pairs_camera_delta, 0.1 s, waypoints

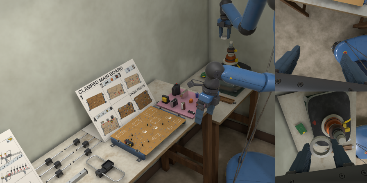R 606 -388 2103, 12 85 52, 74 28 -62, 48. L 293 108 1330, -8 86 50, 64 -34 68, 94. Base. Camera 1174, -12 -85 -51

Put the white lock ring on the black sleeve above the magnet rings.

R: position x=+31 y=+9 z=-26 rotation rx=-0.5 ry=+0.4 rz=-0.1 grip=-10 | L: position x=-1 y=+1 z=+0 rotation rx=-0.2 ry=+0.6 rz=+0.4 | base forward=+1 left=+0 turn_left=+0.0
